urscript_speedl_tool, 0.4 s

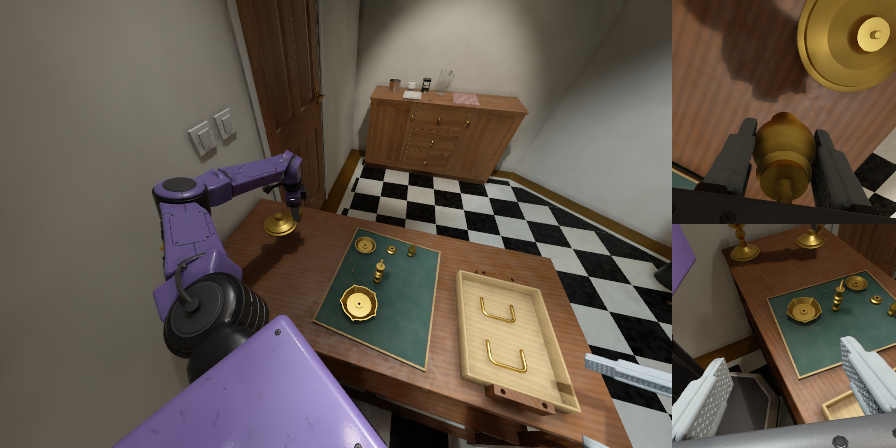R 334 365 32, -65 55 53, 58 -9 81, 94. L -150 599 632, 0 100 -1, -5 1 100, 47. Base. Head 48 46. Camera 735, 0 72 69, 100 0 0

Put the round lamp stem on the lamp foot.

speedl(in_tool([0.000, 0.000, 0.000, 0.00, 0.00, 0.00]), a=5) # right
rq_move(0) # right
speedl(in_tool([0.136, 0.167, 0.010, 0.01, -0.01, -1.80]), a=5) # left
rq_move(155) # left
set_base([0.000, 0.000, 0.000])
set_head([0.00, 0.00])
